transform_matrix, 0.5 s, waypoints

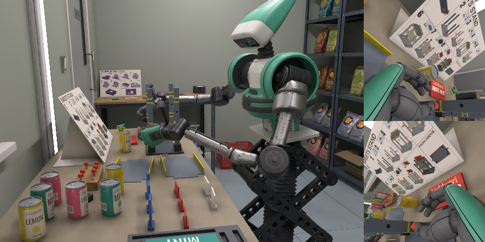R 538 -309 944, -4 99 -9, 91 0 -42, 19, tips 15 30 124, 24 64 125, 6 64 125, -10 41 63, -22 39 56. L 539 -14 941, -1 -100 -2, -90 0 43, 20, tips 15 -29 124, 23 -65 126, 6 -64 126, -10 -39 63, -22 -39 58. Base. Camera 588 1252 1229, -14 -97 -20, -99 15 -2
right matrix: 0.419 0.907 -0.043 0.538 0.102 -0.001 0.995 -0.309 0.902 -0.422 -0.093 0.944; gripper: 0.019; thumb: 0.015 0.030 0.124; index: 0.024 0.064 0.125; middle: 0.006 0.064 0.125; ring: -0.010 0.041 0.063; little: -0.022 0.039 0.056
left matrix: 0.429 -0.903 -0.009 0.539 -0.024 -0.001 -1.000 -0.014 0.903 0.429 -0.023 0.941; gripper: 0.020; thumb: 0.015 -0.029 0.124; index: 0.023 -0.065 0.126; middle: 0.006 -0.064 0.126; ring: -0.010 -0.039 0.063; little: -0.022 -0.039 0.058
base: 0.000 0.000 0.000

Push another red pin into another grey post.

right matrix: 0.420 0.907 -0.042 0.541 0.103 -0.002 0.995 -0.301 0.902 -0.422 -0.094 0.942; gripper: 0.020; thumb: 0.015 0.029 0.125; middle: 0.006 0.063 0.125; ring: -0.010 0.040 0.066; little: -0.021 0.039 0.060
left matrix: 0.422 -0.906 -0.009 0.542 -0.030 -0.004 -1.000 -0.023 0.906 0.422 -0.029 0.939; index: 0.024 -0.064 0.126; middle: 0.006 -0.063 0.125; ring: -0.010 -0.040 0.065; little: -0.022 -0.039 0.060
